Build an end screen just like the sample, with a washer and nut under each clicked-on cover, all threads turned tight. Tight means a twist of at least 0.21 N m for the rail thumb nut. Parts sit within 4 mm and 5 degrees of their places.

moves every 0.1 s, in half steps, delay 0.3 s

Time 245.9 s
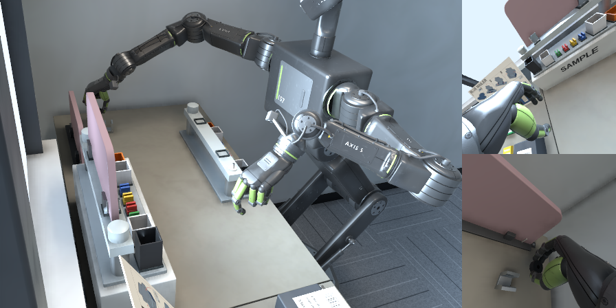C533 R400701619498599514400499494021t515528624i524563625m506566625r490541558l479540552e483626660 L531663448500600500583500556051t515486624i524420625m506420625r490459566l479461560e626631443

R595462409499472498500e503482501
R595462409499474498500r499501499
R596462408502474499500
R597464410502474499500
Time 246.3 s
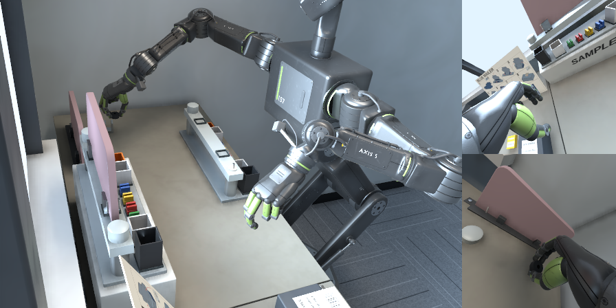C533 R420693599495599513403498474021t516528624i524563626m506566625r490542557l478542551e485623663 L535666443500600500581500558051t515486624i524420625m506420625r490459566l479461560e629631444

R596462411499474498500
R594462412499474498500e476470456
R594462412499474498500e474464444
R594462412500474500500e473462430
